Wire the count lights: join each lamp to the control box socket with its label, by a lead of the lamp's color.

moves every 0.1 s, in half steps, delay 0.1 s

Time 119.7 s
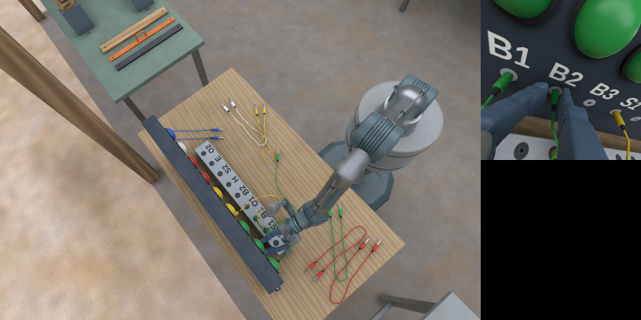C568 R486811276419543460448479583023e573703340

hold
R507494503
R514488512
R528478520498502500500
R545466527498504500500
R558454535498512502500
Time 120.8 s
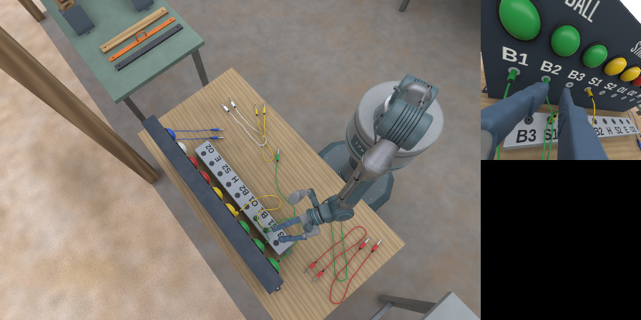C568 R503799291410539481471480594023e588690340

R516500570497540505500
R512504573496540503500
R508506574498542502500
R508506572499542504500
R508508572497542505500
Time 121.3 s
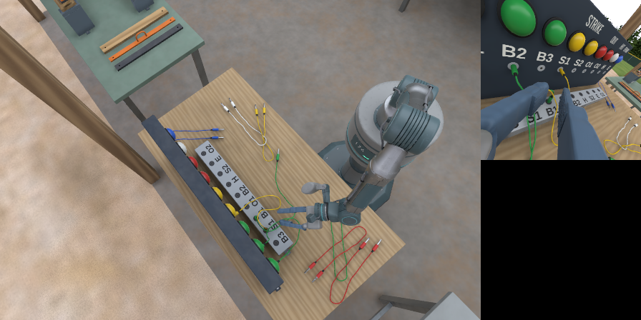C568 R506799309408536513506482598023e589692337

R506510572497542505500
R504512572497542505500
R503512570499540504500
R503512570499540504500
R503512570497540505500
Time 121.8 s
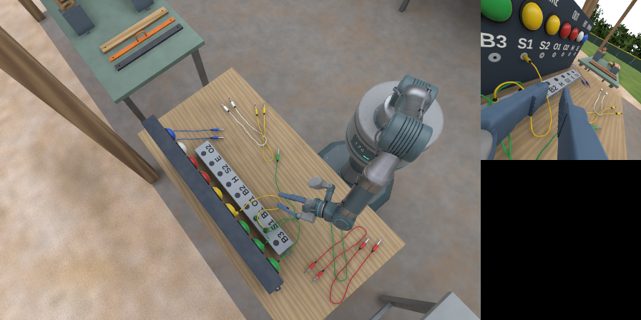C568 R507803326417533544541485590023e585697335

R503514570496540503500
R503514570496540503500
R503514570497540505500
R505514566497540505500
R505516568499540504500
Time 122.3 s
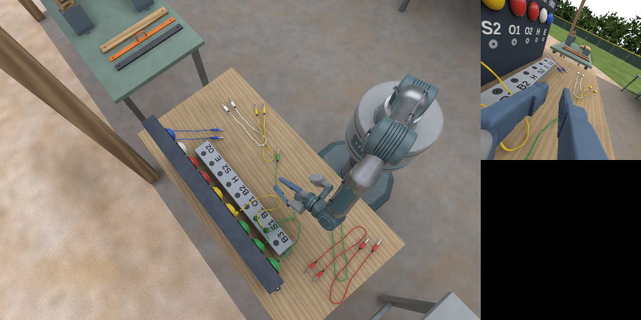C568 R508807344436532570571490570023e577703335

R505516568499540504500
R505518566497540505500
R504516564497540505500
R504518564496540503500
R506520564496540503500
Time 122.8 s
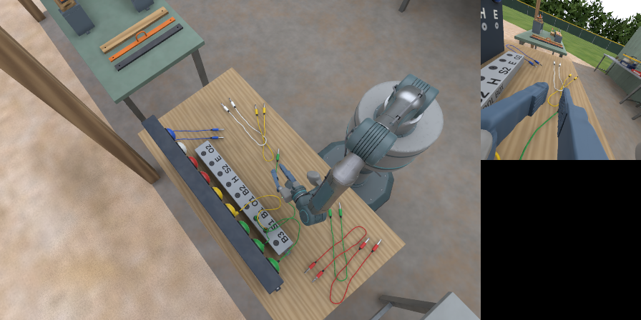C568 R509811360463532587591494541023e566710340

R506522564497540505500
R506524562497538505500
R506528560497538505500
R507534558497538505500
R506544550499536504500
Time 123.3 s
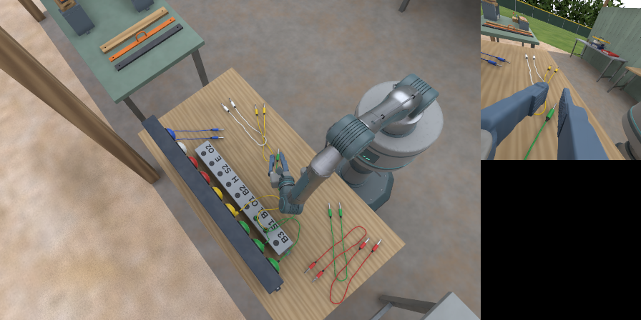C568 R510818374491534594599498510023e557716346

R506558537498530502500
R504564524498520502500
R504556512
R505540503
R504524499
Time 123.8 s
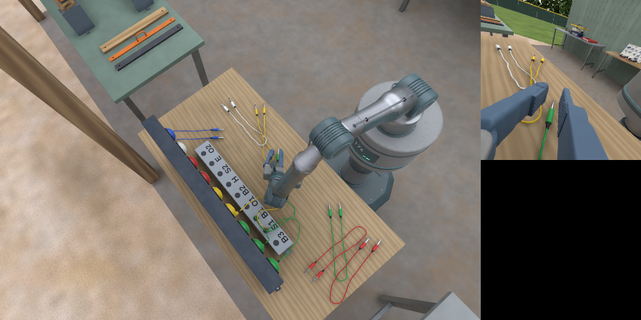C568 R511833383512535593599500487023e547731350

R502512500498500500500
R500506500
hold
R502500500
hold
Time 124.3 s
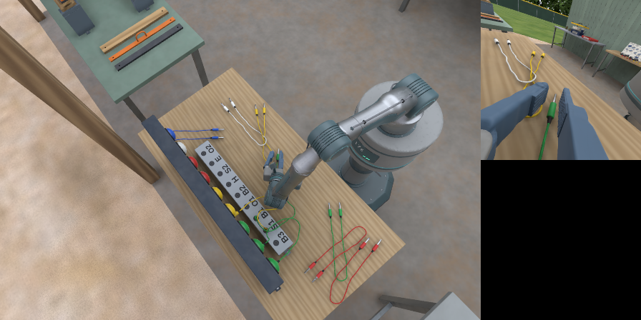C568 R511836383512536593599500487023e547733350

hold
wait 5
R504504497500502500500
R505512495500504500500
R505522495
R504528499
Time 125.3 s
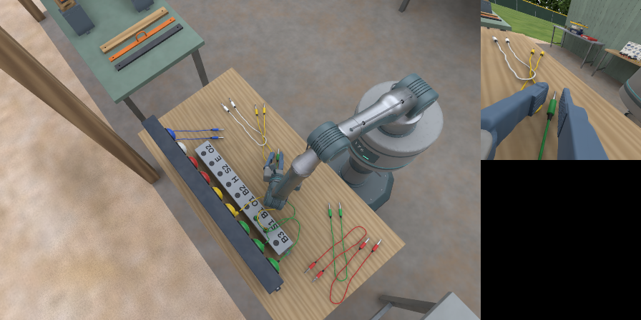C568 R511839382513536592599500486023e546736350

R504526501
R502520502
R502512500500500500500
R502508500
hold
